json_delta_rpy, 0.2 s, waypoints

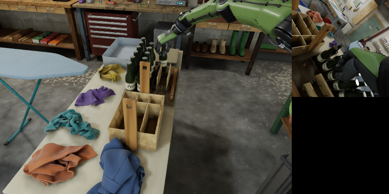R 271 -783 276, 4 -24 -97, 100 4 3, 17, tips 15 31 124, 23 63 126, 6 63 125, -10 40 66. Base. Camera 516 248 773, -11 -78 -61, -99 14 1

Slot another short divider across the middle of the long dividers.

{"arm": {"position": {"x": -22.4, "y": -27.5, "z": -10.9}, "rotation": {"roll": -5.1, "pitch": 1.7, "yaw": -7.8}, "thumb": {"thumb_x": 0.2, "thumb_y": 0.2, "thumb_z": -0.3}, "index": {"index_x": 0.0, "index_y": 0.2, "index_z": 0.0}, "middle": {"middle_x": 0.0, "middle_y": 0.2, "middle_z": 0.1}, "ring": {"ring_x": 0.0, "ring_y": -0.7, "ring_z": -0.8}}}
